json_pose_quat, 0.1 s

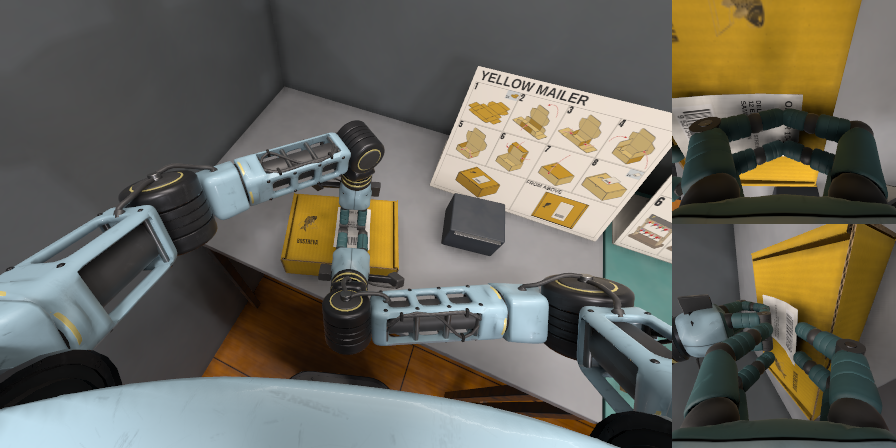R 402 3 914, 82 1 -57, -57 -1 -82, 22, tips 19 -19 131, 19 19 131, -19 19 131, -19 -19 131. L 500 5 871, 0 0 -100, 100 0 0, 0, tips 19 5 108, 19 -6 108, -19 -6 108, -19 5 108. Base. Head 6 59. Camera 120 7 1468, 51 5 -86, 10 -99 0
{"right": {"position": [0.402, 0.003, 0.914], "rotation": [0.327, -0.630, 0.625, -0.325], "gripper": 0.022, "thumb": [0.019, -0.019, 0.131], "index": [0.019, 0.019, 0.131], "middle": [-0.019, 0.019, 0.131], "ring": [-0.019, -0.019, 0.131]}, "left": {"position": [0.500, 0.005, 0.871], "rotation": [0.001, 0.706, 0.709, -0.001], "gripper": 0.000, "thumb": [0.019, 0.005, 0.108], "index": [0.019, -0.006, 0.108], "middle": [-0.019, -0.006, 0.108], "ring": [-0.019, 0.005, 0.108]}, "base": [0.000, 0.000, 0.000], "head": [0.100, 1.030]}

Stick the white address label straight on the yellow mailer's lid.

{"right": {"position": [0.396, 0.003, 0.913], "gripper": 0.023}, "left": {"position": [0.501, 0.005, 0.868], "rotation": [0.001, 0.706, 0.709, -0.002], "thumb": [0.019, 0.001, 0.106], "index": [0.019, 0.001, 0.103], "middle": [-0.019, 0.001, 0.103], "ring": [-0.019, -0.001, 0.104]}, "head": [0.103, 1.029]}
